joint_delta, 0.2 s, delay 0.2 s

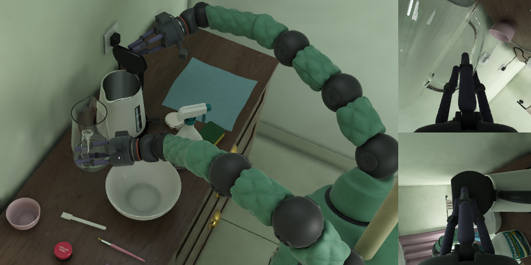R joints 24 59 8 38 67 74 -58, 790 -271 1093, 51 84 -16, 43 -41 -80, 22. L joints -16 45 53 46 -126 61 12, 773 71 978, 87 42 -25, -42 37 -83, 28. Torso joints 256. Camera 185 860 2338, 19 -59 -78, -90 -42 10

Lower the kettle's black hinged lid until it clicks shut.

R500500501500498497499479 L535401511564383415441472
